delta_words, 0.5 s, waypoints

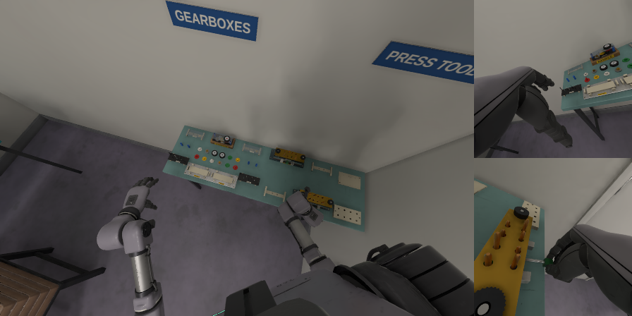R 387 894 31, 16 99 3, 79 -11 -60, 2, tips 14 37 124, 22 60 126, 5 48 123, -12 43 55, -28 40 51. L -354 701 108, 1 97 23, 10 23 -97, 96, tips 15 12 123, 26 -105 124, 5 -106 125, -16 -106 122, -40 -102 103. Base. Camera 933, 0 93 36, 100 0 0

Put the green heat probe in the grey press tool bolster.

R right 2 away 5 close 2t503518493i498481492m500499499r500499500l500500500 L right 0
